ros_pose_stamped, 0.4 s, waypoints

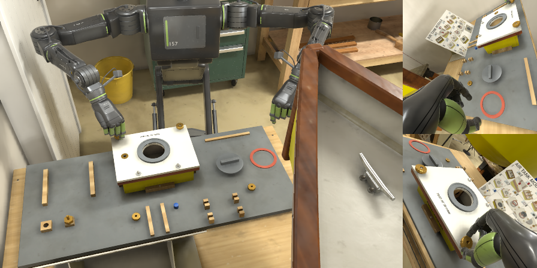R 482 -261 138, 0 0 -100, 80 59 0, 10, tips 13 29 124, 16 64 125, 7 45 62, -10 43 56, -22 42 51. L 497 295 191, 1 0 -100, -68 73 -1, 22, tips 15 -21 124, 15 -73 125, 7 -43 74, -10 -40 66, -21 -39 60. Base. Camera 1475 -74 1095, -71 7 -70, 10 100 1
right_pose: {position: {x: 0.4823, y: -0.2613, z: 0.1380}, orientation: {x: -0.450, y: -0.893, z: -0.002, w: 0.000}}
right_gripper: {position: 0.0100}
right_thumb: {thumb_x: 0.0134, thumb_y: 0.0292, thumb_z: 0.1243}
right_index: {index_x: 0.0159, index_y: 0.0637, index_z: 0.1249}
right_middle: {middle_x: 0.0067, middle_y: 0.0447, middle_z: 0.0625}
right_ring: {ring_x: -0.0105, ring_y: 0.0429, ring_z: 0.0559}
right_little: {little_x: -0.0222, little_y: 0.0420, little_z: 0.0511}
left_pose: {position: {x: 0.4968, y: 0.2947, z: 0.1910}, orientation: {x: -0.368, y: 0.930, z: -0.003, w: 0.004}}
left_gripper: {position: 0.0222}
left_thumb: {thumb_x: 0.0153, thumb_y: -0.0209, thumb_z: 0.1243}
left_index: {index_x: 0.0149, index_y: -0.0731, index_z: 0.1254}
left_middle: {middle_x: 0.0067, middle_y: -0.0430, middle_z: 0.0743}
left_ring: {ring_x: -0.0097, ring_y: -0.0401, ring_z: 0.0661}
left_little: {little_x: -0.0210, little_y: -0.0394, little_z: 0.0598}
base: {forward: 0.0000, left: 0.0000, turn_left: 0.000}

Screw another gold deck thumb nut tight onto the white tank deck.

right_pose: {position: {x: 0.4833, y: -0.2618, z: 0.1371}, orientation: {x: -0.726, y: -0.688, z: -0.004, w: 0.000}}
right_gripper: {position: 0.0000}
right_thumb: {thumb_x: 0.0172, thumb_y: 0.0422, thumb_z: 0.1203}
right_index: {index_x: 0.0169, index_y: 0.0537, index_z: 0.1219}
right_middle: {middle_x: 0.0067, middle_y: 0.0448, middle_z: 0.0625}
right_ring: {ring_x: -0.0102, ring_y: 0.0423, ring_z: 0.0560}
right_little: {little_x: -0.0215, little_y: 0.0412, little_z: 0.0511}
left_pose: {position: {x: 0.4970, y: 0.2951, z: 0.1909}, orientation: {x: -0.368, y: 0.930, z: -0.003, w: 0.004}}
left_gripper: {position: 0.0225}
left_thumb: {thumb_x: 0.0150, thumb_y: -0.0202, thumb_z: 0.1243}
left_index: {index_x: 0.0145, index_y: -0.0734, index_z: 0.1259}
left_middle: {middle_x: 0.0066, middle_y: -0.0431, middle_z: 0.0745}
left_ring: {ring_x: -0.0097, ring_y: -0.0406, ring_z: 0.0655}
left_little: {little_x: -0.0208, little_y: -0.0394, little_z: 0.0599}
base: {forward: -0.0001, left: 0.0001, turn_left: -0.001}
